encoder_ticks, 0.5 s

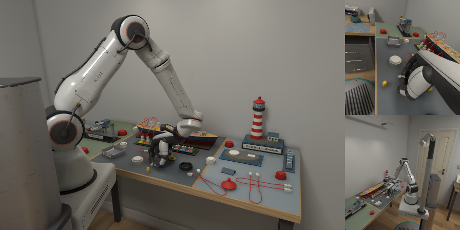R joints 53 36 114 -116 -71 85, 390 -208 -1, -22 31 -92, 82 58 0, 0, tips 24 53 154, 26 81 156, 10 62 93, -14 58 83, -30 58 75. Torso joints 554. Base. Camera -574 -410 534, 95 11 -29, 11 -99 -2
2649,2454,3348,732,1242,3020,0,24,53,154,26,81,156,10,62,93,-14,58,83,-30,58,75,554,0,0,2048

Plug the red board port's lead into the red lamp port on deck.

2649,2413,3357,730,1213,3056,0,24,55,153,26,79,155,10,63,92,-14,60,82,-30,58,75,554,0,0,2048
